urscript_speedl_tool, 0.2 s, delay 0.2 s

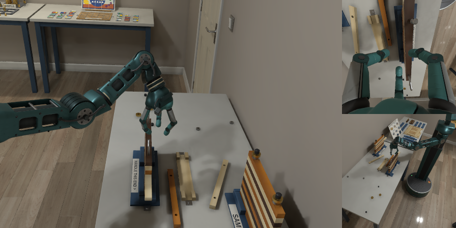R -8 624 975, 0 100 0, -86 0 52, 50, tips 0 -34 152, 29 17 152, -28 16 152. Base. Camera 864, 3 50 87, 100 -6 0

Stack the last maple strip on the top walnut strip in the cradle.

speedl(in_tool([0.000, -0.001, 0.002, 0.00, 0.00, 0.00]), a=5)
rq_move(169)
set_thumb([0.000, 0.000, 0.000])
set_index([0.000, 0.000, 0.000])
set_middle([0.000, 0.000, 0.000])
set_base([0.259, -0.008, -0.35])
